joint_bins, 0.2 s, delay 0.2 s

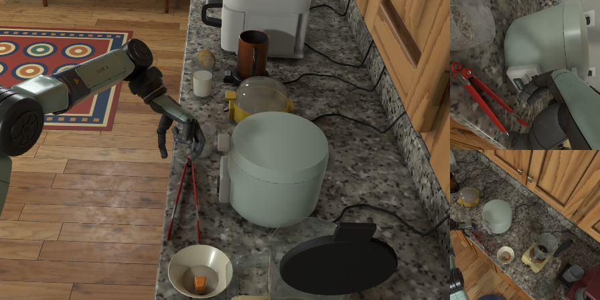R joints 29 39 5 63 -50 90 60, 467 -387 102, -53 1 -85, -2 -100 0, 49, tips 15 15 125, 24 79 125, 6 79 125, -10 40 66, -22 40 59. Camera -448 -451 877, 77 -4 -64, 0 -100 6

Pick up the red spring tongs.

128 131 128 125 127 128 126 132 128 128 128 128 128 128 128 128 128 128 128 128 128 128 128
